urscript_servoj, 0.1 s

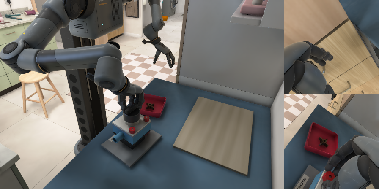R joints -5 64 6 112 99 -83 -62, 432 -362 131, -2 0 -100, 20 98 0, 17, tips 17 29 124, 25 62 125, 6 62 125, -13 56 121. L joints 14 92 -52 141 -162 53 -97, 345 236 46, 1 0 -100, -100 0 -1, 96, tips 17 13 122, 29 -106 123, 6 -107 125, -18 -107 121. Torso joints 768. Camera 727 -861 580, -36 75 -56, 90 44 1
servoj([-0.0914, 1.1106, 0.1033, 1.9492, 1.7225, -1.4516, -1.0773]) # right
rq_move(210) # right
set_thumb([0.017, 0.029, 0.124]) # right
set_index([0.025, 0.062, 0.125]) # right
set_middle([0.006, 0.062, 0.125]) # right
set_ring([-0.013, 0.056, 0.121]) # right
servoj([0.2399, 1.6058, -0.8992, 2.4597, -2.8235, 0.9179, -1.6932]) # left
rq_move(0) # left
set_thumb([0.017, 0.013, 0.122]) # left
set_index([0.029, -0.106, 0.123]) # left
set_middle([0.006, -0.107, 0.125]) # left
set_ring([-0.018, -0.107, 0.121]) # left
set_torso([0.768])

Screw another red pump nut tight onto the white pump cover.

servoj([-0.1391, 1.1037, 0.1333, 1.9785, 1.6897, -1.3986, -1.0200]) # right
rq_move(191) # right
set_thumb([0.017, 0.024, 0.124]) # right
set_index([0.025, 0.068, 0.125]) # right
set_middle([0.006, 0.067, 0.125]) # right
set_ring([-0.014, 0.062, 0.121]) # right
servoj([0.2396, 1.6055, -0.8992, 2.4606, -2.8243, 0.9189, -1.6927]) # left
